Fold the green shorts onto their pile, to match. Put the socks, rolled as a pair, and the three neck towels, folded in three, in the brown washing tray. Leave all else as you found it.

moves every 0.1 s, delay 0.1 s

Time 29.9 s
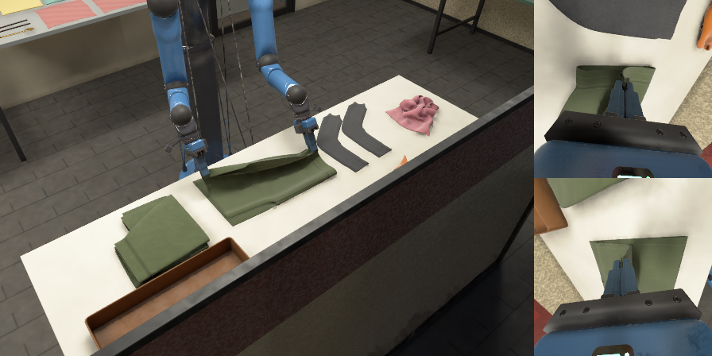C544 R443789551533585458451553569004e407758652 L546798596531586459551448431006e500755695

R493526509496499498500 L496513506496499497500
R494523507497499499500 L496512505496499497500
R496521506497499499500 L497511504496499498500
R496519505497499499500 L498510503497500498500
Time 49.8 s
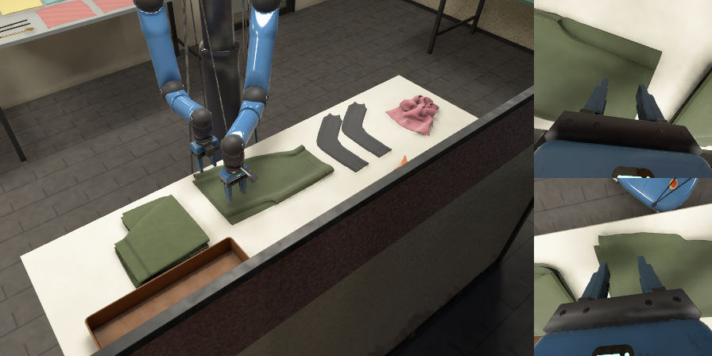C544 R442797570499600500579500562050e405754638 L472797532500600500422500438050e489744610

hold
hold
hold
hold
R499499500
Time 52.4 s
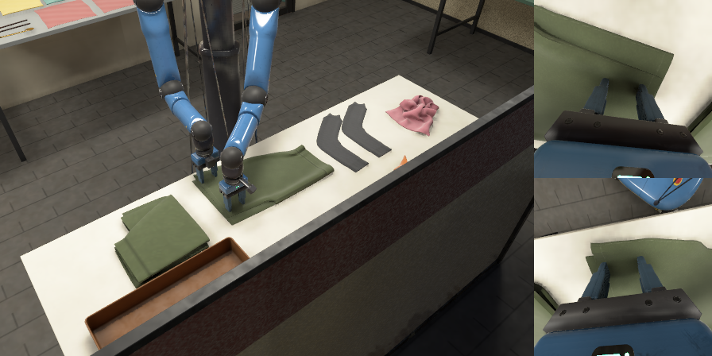C544 R442811570501600500579500561050e404755640 L470811532500600499421500438050e489744610

R502501502500500500490 L502502502501500500490
R502501502501500500496 L502501502
R502502502501499500491 L502502502500500500495
L502502502
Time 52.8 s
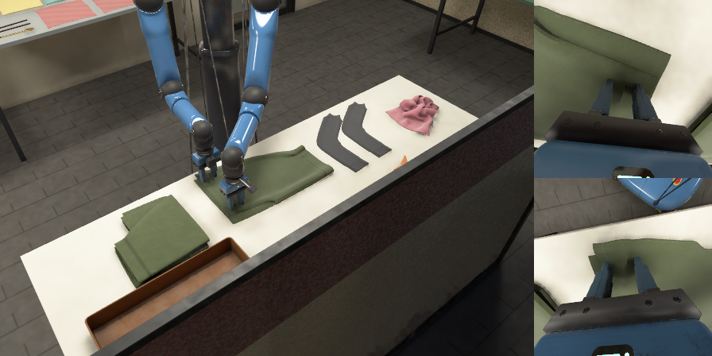C544 R442811570501600500579500561040e404755640 L471810533500600500421500438032e489745610

R502501502500500500490 L502502502500500500495
R502502502500500500496 L503502502
R502502502500500500492 L503502502501500500495
hold
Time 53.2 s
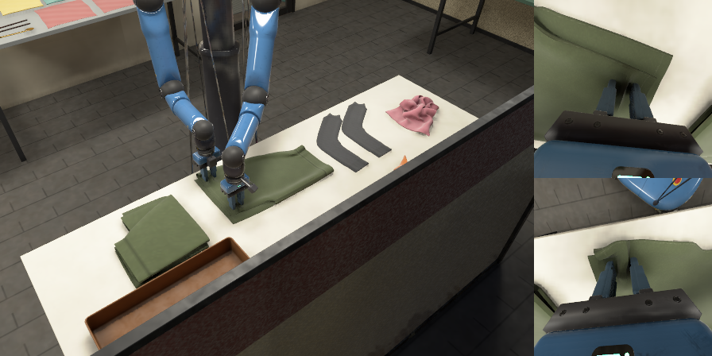C544 R443811571501600499579500562022e404755640 L472811533500600499421500438022e489745611

R501501502501500500495 L502502502500500500495
R502501502
R502502502500500500495 L502502502500500500496
R502502502 L503502502
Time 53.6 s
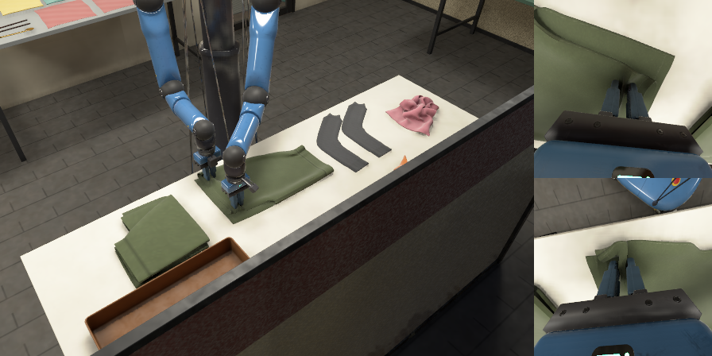C544 R444811571501600500579500562013e404755641 L472811534500600499421499438014e490746612

R502501502501500500493 L503502503501500499493
R503501503501500500493 L504502503501500499493
R503502504500500500495 L504502503500500500495
R502501503500500500495
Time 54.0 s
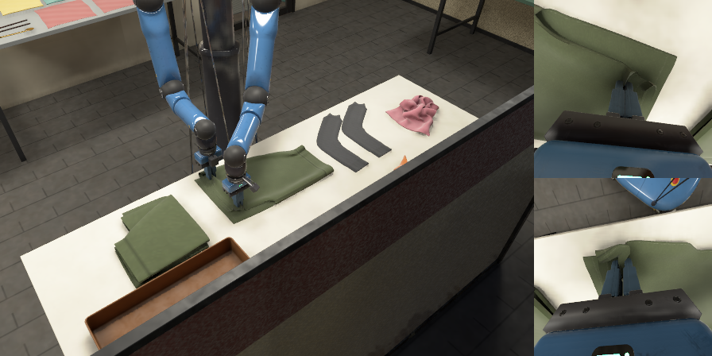C544 R445811572501600500579500562008e404755641 L473811534500600499421500438002e490746612

R501501502
hold
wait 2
R500499500 L502499501
R501497499 L502497500
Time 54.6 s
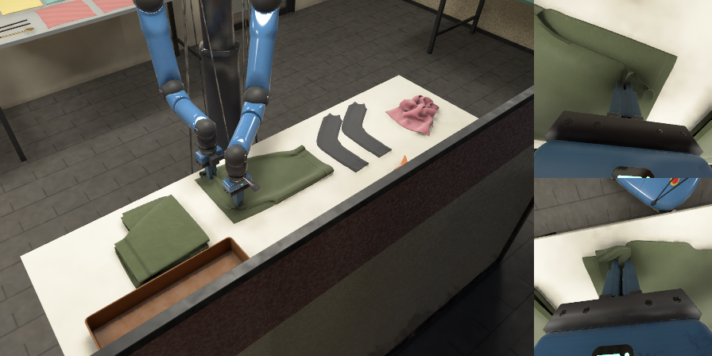C544 R445811572501600499579500561008e404755641 L473811535500600499421499438002e490746613

R501496497 L503496499
R502496495 L504496496
R504497492 L506498493
R505499489 L507499491
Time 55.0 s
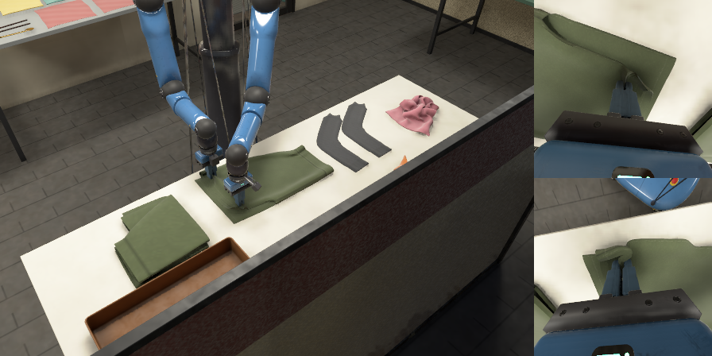C544 R446809571501600500579500562008e405755640 L475809534500600500421500438002e491746613

R504501490 L506500492
R502502493 L504502495
R501503496 L503504497
R500504499 L502504499
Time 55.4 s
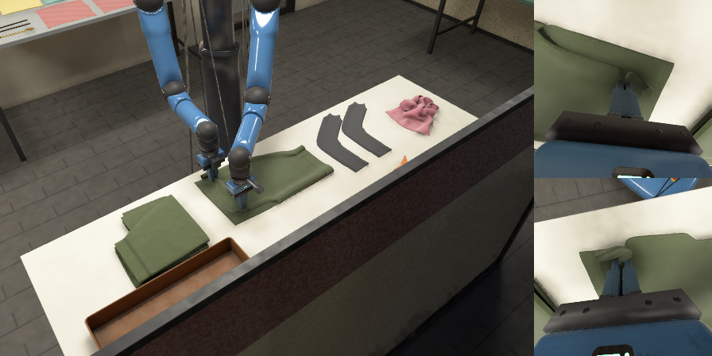C544 R447810567501600500579500562008e407753636 L477810531500600500421500438002e491744610

R500503500 L501502499
L500501500
hold
hold
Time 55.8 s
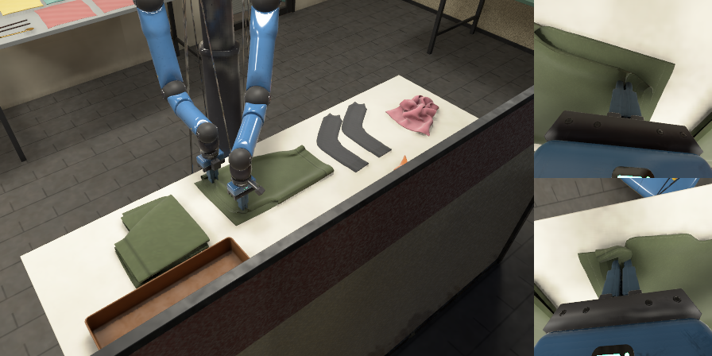C544 R447810567501600500579500562008e407753636 L478810531500600499421500438002e491744609

R498501498500500500514 L498501498500500500514
R496501497 L496501497500500500519
R496501497 L496501497
R497501497500500501522 L497501497500500500528
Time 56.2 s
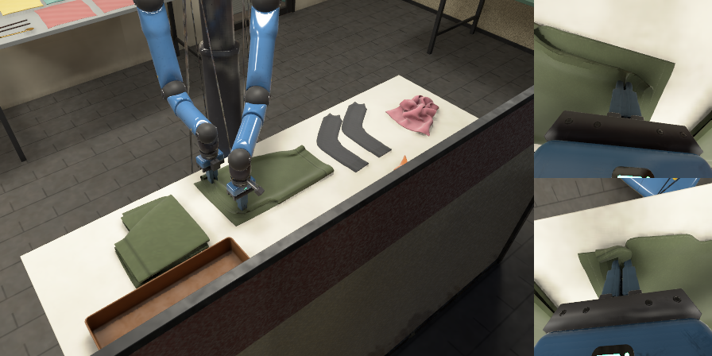C544 R447811566501600500579500561008e407753636 L477810530500600499421500438002e491744608

R497501497 L497501497
R497501497500499500518 L497501497500501500511
R496501497 L497501497
R496501497500500500508 L496501498500500500509
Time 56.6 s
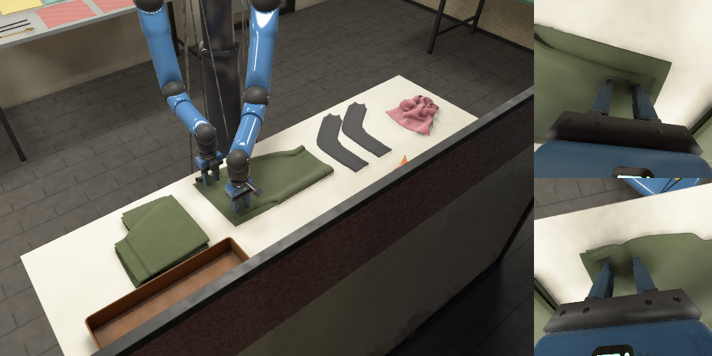C544 R445811565500600500579500562039e407753635 L476810529500600500421500438039e490743607

R497501497 L496501497
R497501497500500500509 L497501497500500500508
R496501497 L497501498
R497501498 L497501498
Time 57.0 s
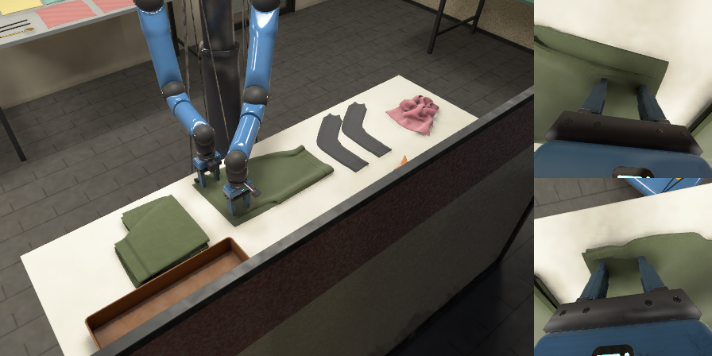C544 R444811564500600500579500562055e406753634 L474810528500600499421500438055e490742606

hold
R499501499
hold
hold
R499497500 L499497500
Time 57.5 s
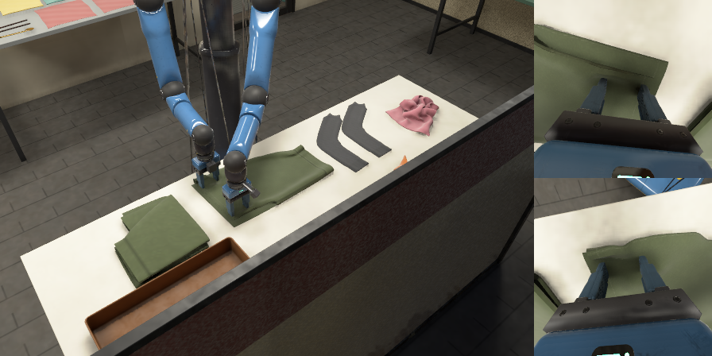C544 R443810563500600500578500562055e406753634 L474810527500600499421500438055e489741605

R499493500501500500503 L499493500500500500503
R499493499501500500503 L499493499501500500503
R497495498501500499506 L498495498501500499506
R492498496 L493497495501500498500
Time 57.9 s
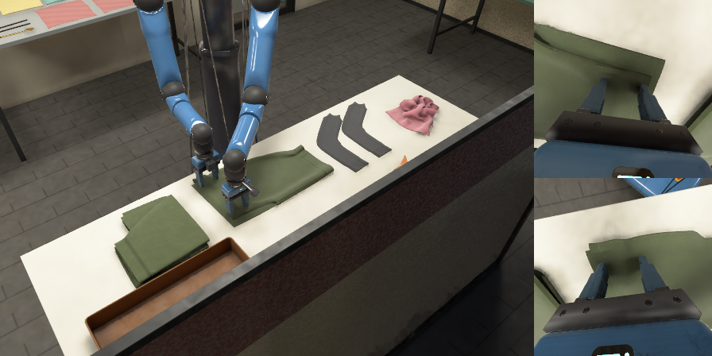C544 R443808563501600501578499562056e406753634 L473808527500600500421501438056e489741605

R488500493501501498507 L487499492502500498509
R486501491502501498500 L485501491502500498500
R487502492502500498500 L487502491502500498500
R492503495 L492504494
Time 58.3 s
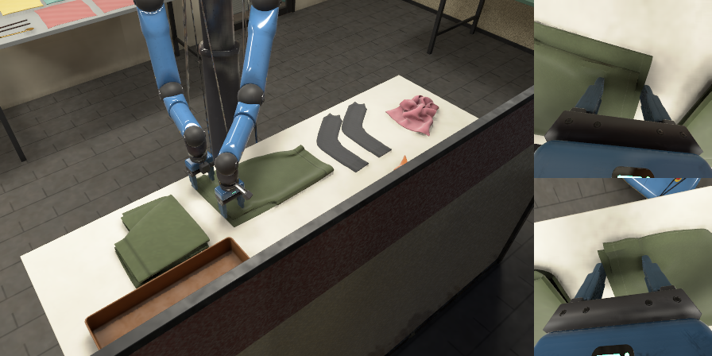C544 R438808560504600503579495561065e405752632 L468808524504600503421505439065e485736599

R497505498501500499500 L497505498
R500507500 L500507501500500500500
R500508501 L500508501
R500505501 L500505500
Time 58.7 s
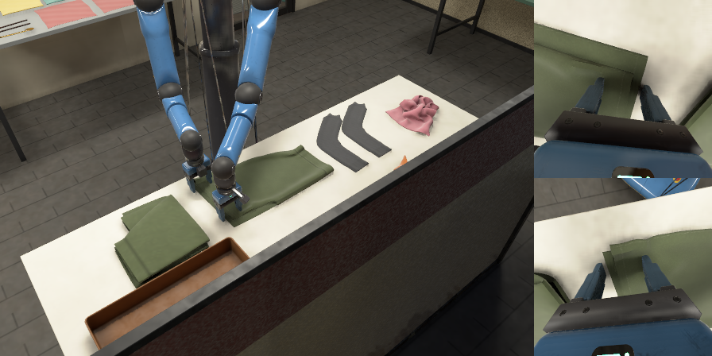C544 R436811559505600504579493561065e404752631 L467811523504600504421506438065e484732595

hold
hold
R501503501501500500497 L501503501500500500497
R502503502501500500492 L502503501501500500492
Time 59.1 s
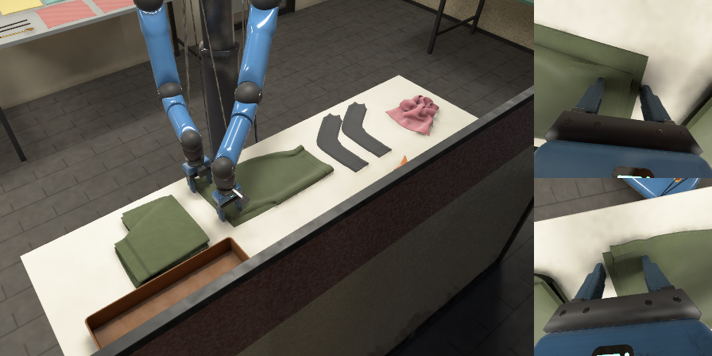C544 R436811559505600504579494561065e404752631 L466811522505600504421506438065e483731595

R502503503 L503503502
R503503503501500500490 L503503503501500499487
R503503503 L504503503
R502503502501500499495 L504503503500500499492
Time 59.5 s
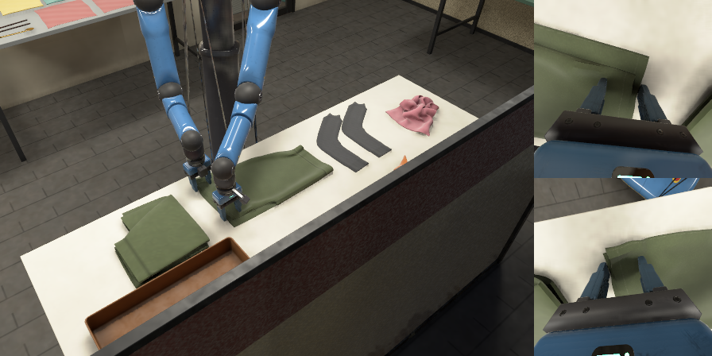C544 R437811560505600505579493561052e404752631 L467811523505600505421507439052e483731595

R503503503 L504503503
R502503503501500500496 L503503503501500500495
R503503503501500500500 L503503503
R503503502501500499495 L503503502501500499496
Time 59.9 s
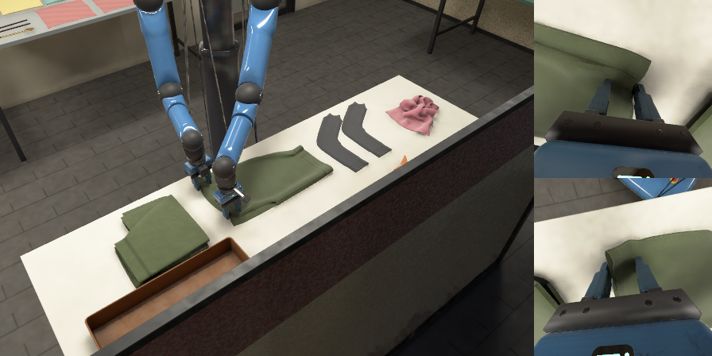C544 R438811560506600505579492561043e404752631 L468811524506600505421508439042e484732596

R503503503 L504503503
R502503503501500499495 L503503503501500499495
R503503503 L503503503
R503503503501500499495 L503503502501500499495
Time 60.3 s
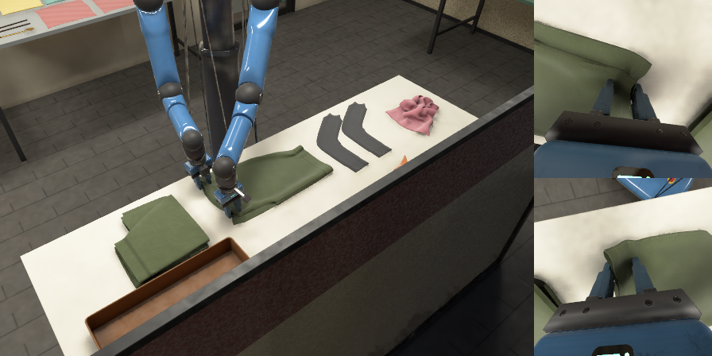C544 R439811561508600506579490561034e404752631 L469811525508600506422510439034e484733596

R503503503 L504503503
R502503502502500499495 L503503502501500499495
R503503503 L503503502
R502503502501500500495 L503503502501500499495
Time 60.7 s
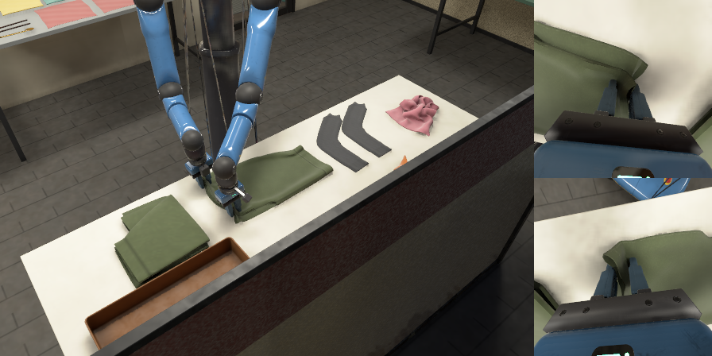C544 R440811562509599508578488561025e404752631 L470811525509599507422511439025e484733596

R502503503 L504503503
R502503503500500500495 L503503502500500500494
R503502503 L503503502
R503503503501500500492 L503503502500500500492
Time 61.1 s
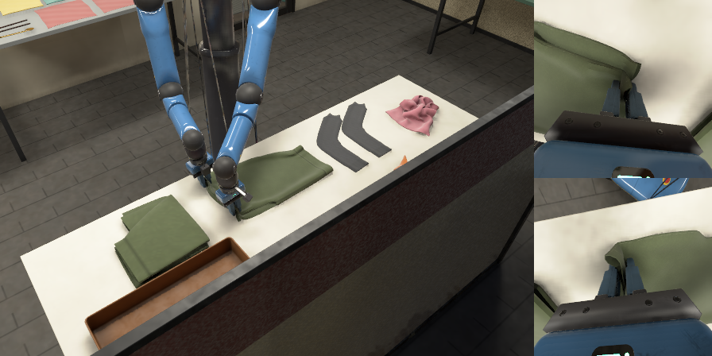C544 R441811562510599507578488561016e404752632 L471811526510599507422512439016e484733596

R502503503501500500492 L504503503501500500492
R502502503500500501494 L504503503501500500494
R502503502500500501494 L503503502500500500494
L502503501500500500494
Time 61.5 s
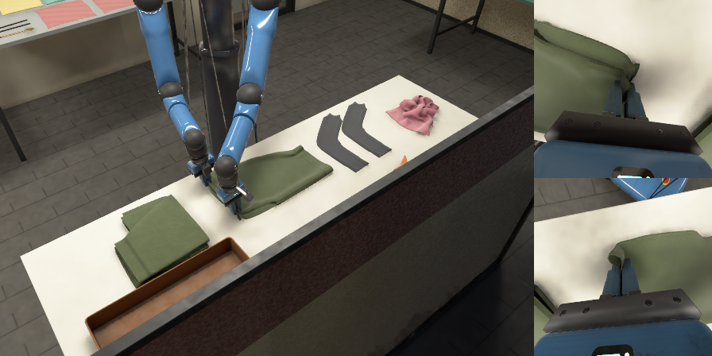C544 R442811563510599507578488561007e405752632 L471811526509599508422512439011e485734597

R500502501501500500500 L502503501
hold
R500503501
hold
R500502501 L502502501
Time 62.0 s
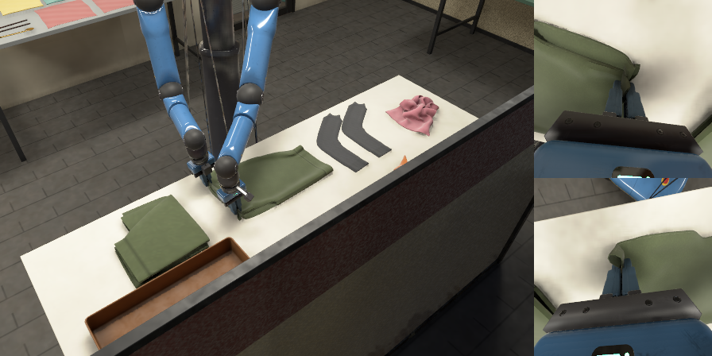C544 R442811563510599508578488561007e405752632 L472811527509599508422512439010e485734597

R500497501501500500500 L502497501501500499500
R500490501501500499500 L502491500501500498500
R500483499502500498500 L501484498502500497500
R499479498502499497500 L500479498502500497500
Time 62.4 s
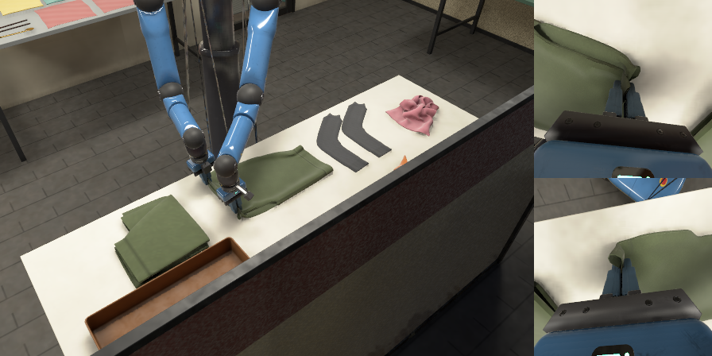C544 R442808563511599509578486561007e405752632 L472808527511599509422514439010e485735598

R498477497502499497500 L498476497502500497500
R497477496503500496500 L497476496503500496500
R495478495503500496500 L495477495503500496500
R494480495503500497500 L494479494503500496500
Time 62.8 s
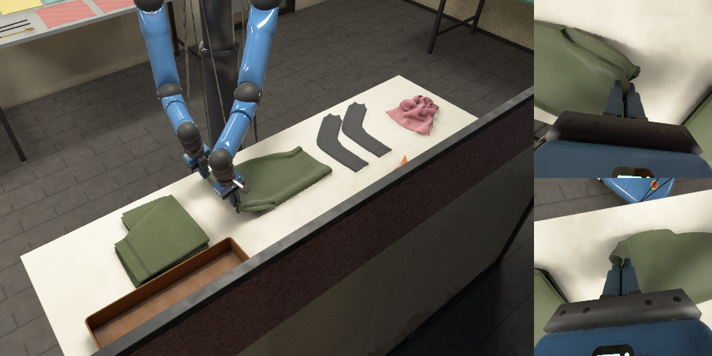C544 R441798562516598513577479561007e404751629 L471798525516598513423521439010e483731595

R494483495503500497500 L494483494503500497500
R496486496502500498500 L495486496502500498500
R497493498 L497492498
R499497499501500500500 L499497499500500499500
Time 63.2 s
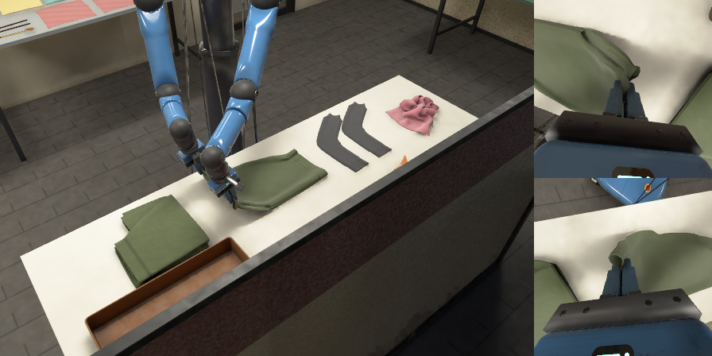C544 R439791559520597516576475560007e403750625 L469791523520597516424526440010e480725590

hold
hold
hold
R500500501
R500500502
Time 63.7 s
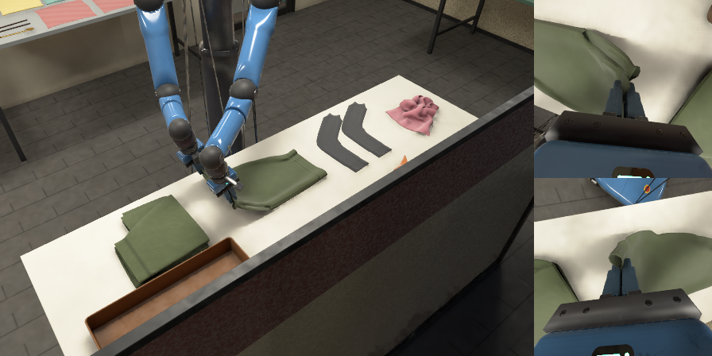C544 R438791559520597516576474560007e404750625 L469791523521596516424526440010e479724589

R500500502
hold
hold
hold
B503497500
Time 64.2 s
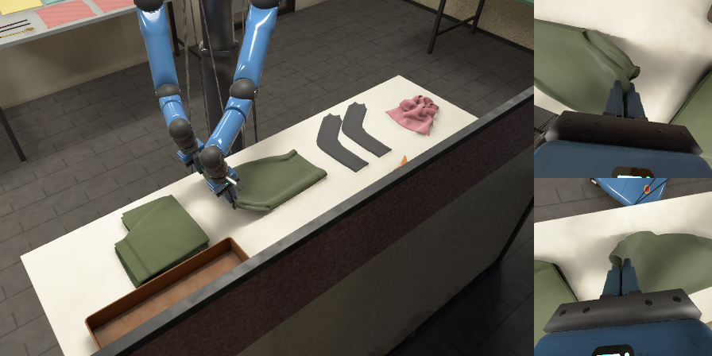C544 R438791560520597516576474560007e403750625 L469791523521596516424526440010e479724589

B508491500
B513484500
B518478500
R497501498500500499500 B523473500
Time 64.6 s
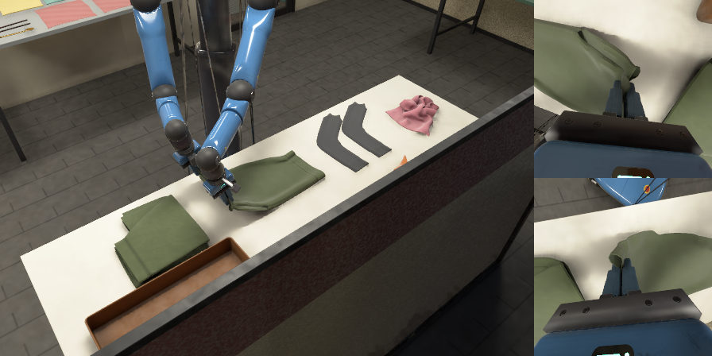C544 R434791556519597516576475560007e400750622 L464791519520597516424526440010e476724586

B526469500
B528466500
B530464500
B531463500
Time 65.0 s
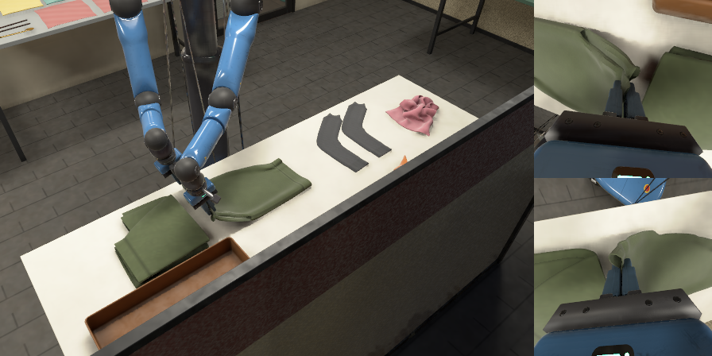C544 R419791545520597516576474560007e386750612 L449791508521596516424526440010e462724576

B531464500
L500500500 B530465500
B527468500
B523472501
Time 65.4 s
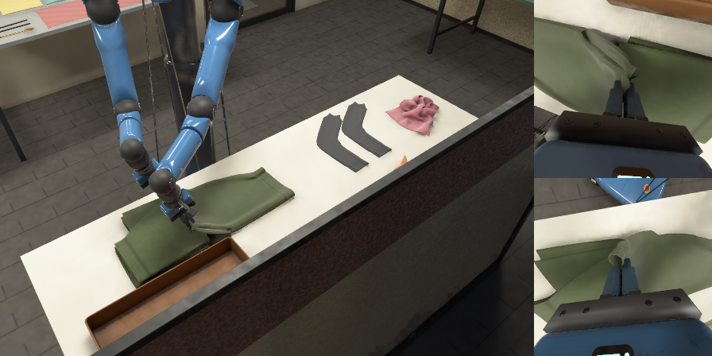C544 R402791532520597516576474560007e369750599 L433792495521596516424526440010e445724563

B520476501
B515482500
B510488500
hold
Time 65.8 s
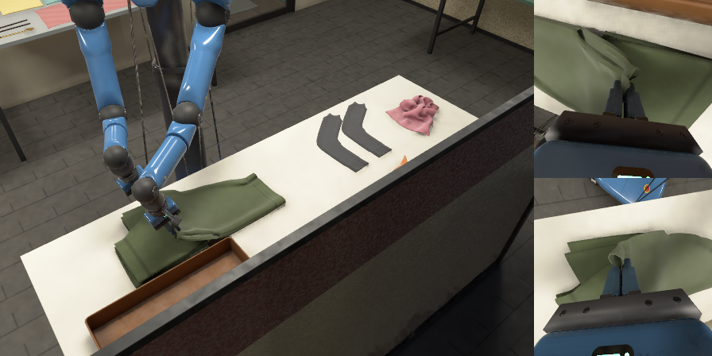C544 R393791524520597516576474560007e358750590 L423792487521596516424527440010e434724554

hold
hold
R501499502
hold
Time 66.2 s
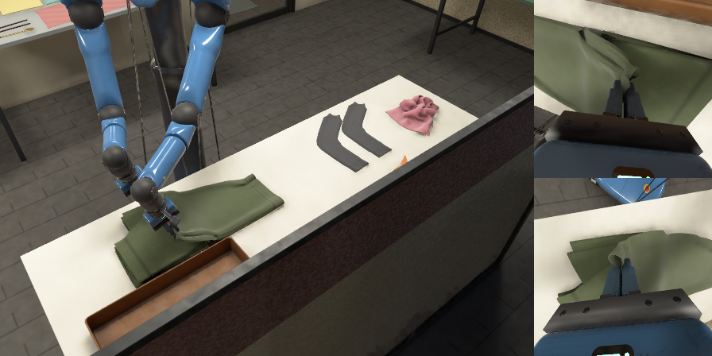C544 R393791524520597516576474560007e357750589 L423791487520597516424526440010e433724554

hold
hold
hold
hold
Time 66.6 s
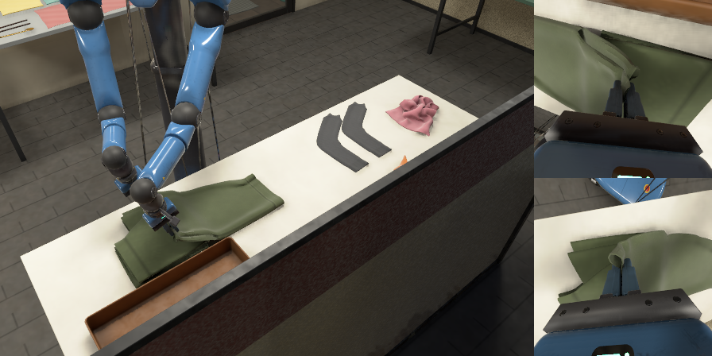C544 R392791524520597516576474560007e357750589 L423792487521596516424526440010e433725554

R498502499499500501500 L498501499499500501500
R495505496498500503500 L495504497498500503500
R493506495497500504500 L493506495497500504500
R492507494496500504500 L493507494496500504500
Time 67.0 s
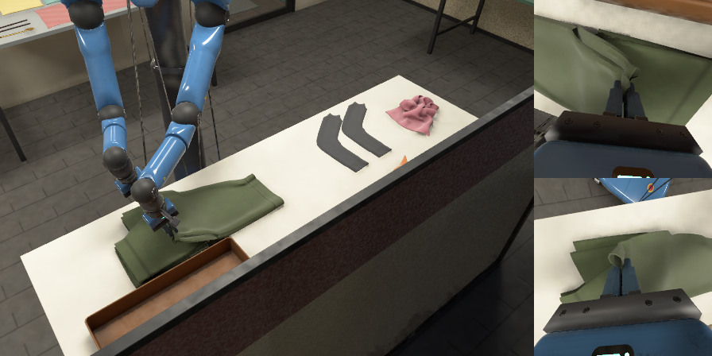C544 R391793523517597514576478561007e357750589 L421793486518597515424523440010e433724554

R492508495496500505500 L492507495495500505500
R492508495496500505500 L492507495495500506500
R492509496495500506500 L492508495495500506500
R493510496495501506500 L492509496495501506500
